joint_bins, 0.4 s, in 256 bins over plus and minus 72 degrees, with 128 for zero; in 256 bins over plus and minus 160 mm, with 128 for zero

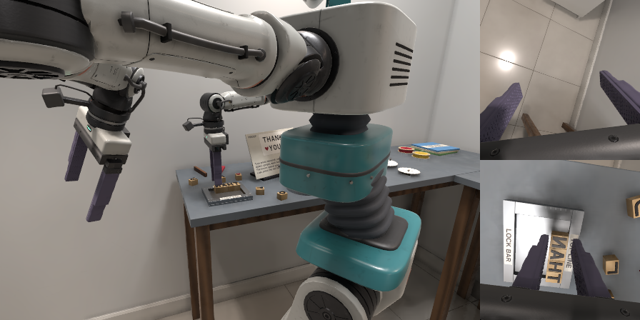R joints 78 9 -91 86 -101 88 19, 436 10 852, -1 -2 -100, 85 -52 0, 34. L joints 42 97 -47 136 -117 74 136, 389 432 958, 41 23 -88, 91 -6 41, 115. Torso joints 374. Base. Camera -171 593 1174, 62 -73 -29, -76 -65 -1

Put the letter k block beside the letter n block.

131 150 134 169 108 122 185 92 128 128 128 128 128 128 128 230 128 128 128 128
